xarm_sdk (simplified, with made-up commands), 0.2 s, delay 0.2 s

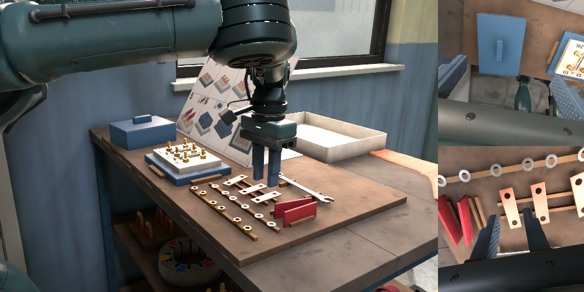R 520 -182 69, 0 0 -100, -6 100 0, 32. L 498 320 266, 0 0 -100, 0 -100 0, 110. Base. Camera 79 -711 355, 50 81 -31, 85 -53 0
right.set_servo_cartesian([519.6, -181.8, 69.3, -179.9, 0.1, -176.6])
right.set_gripper_position(243)
left.set_servo_cartesian([498.3, 320.5, 265.7, 180.0, 0.0, 0.1])
left.set_gripper_position(850)
base.move(0.0, 0.0, 0.0)

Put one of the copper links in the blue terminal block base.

right.set_servo_cartesian([519.3, -181.8, 67.1, -179.9, 0.2, -176.6])
left.set_servo_cartesian([498.4, 320.6, 265.6, 180.0, 0.0, 0.0])
base.move(-0.1, -0.2, 0.0)
